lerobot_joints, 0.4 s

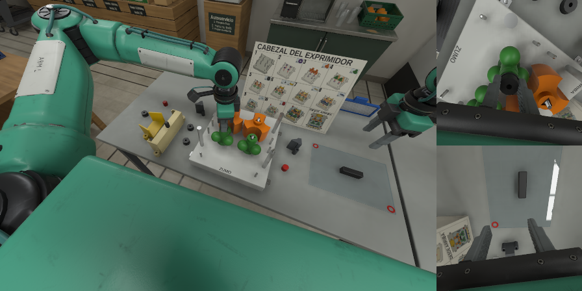R joints 112 62 -112 109 -81 85 -50, 541 -347 1000, -1 0 -100, -100 -9 1, 59. L joints 100 38 -99 122 95 -83 -167, 462 116 971, 0 0 -100, 94 35 0, 27. Torso joints 607. Base. Camera 121 21 1385, 51 17 -84, 32 -95 0
{"right_j1.pos": 112.5, "right_j2.pos": 61.6, "right_j3.pos": -111.8, "right_j4.pos": 109.1, "right_j5.pos": -80.5, "right_j6.pos": 85.1, "right_j7.pos": -49.9, "right_grip.pos": 54, "left_j1.pos": 100.4, "left_j2.pos": 37.6, "left_j3.pos": -99.5, "left_j4.pos": 121.8, "left_j5.pos": 95.1, "left_j6.pos": -83.2, "left_j7.pos": -166.5, "left_grip.pos": 25, "t1.pos": 607.3, "forward.pos": 0.0, "left.pos": 0.0, "turn_left.pos": 0.0}

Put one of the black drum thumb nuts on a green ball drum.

{"right_j1.pos": 112.5, "right_j2.pos": 61.7, "right_j3.pos": -111.8, "right_j4.pos": 109.1, "right_j5.pos": -80.6, "right_j6.pos": 85.0, "right_j7.pos": -49.9, "right_grip.pos": 54, "left_j1.pos": 100.5, "left_j2.pos": 37.4, "left_j3.pos": -99.5, "left_j4.pos": 121.8, "left_j5.pos": 94.9, "left_j6.pos": -83.3, "left_j7.pos": -161.8, "left_grip.pos": 37, "t1.pos": 607.5, "forward.pos": -0.2, "left.pos": -0.1, "turn_left.pos": 0.0}
